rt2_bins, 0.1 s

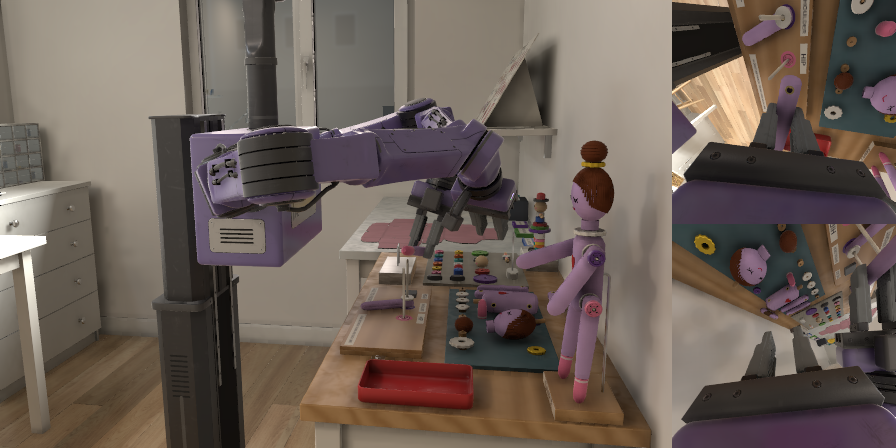R 499 -107 219, 17 68 -71, -92 37 13, 27. L 370 -57 165, -30 -17 -94, 93 -25 -26, 22. Base. Camera 451 -1228 438, -20 96 -19, 98 20 -2

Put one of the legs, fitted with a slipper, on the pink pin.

0 128 128 128 128 128 129 181 120 124 125 138 120 132 254 128 128 128
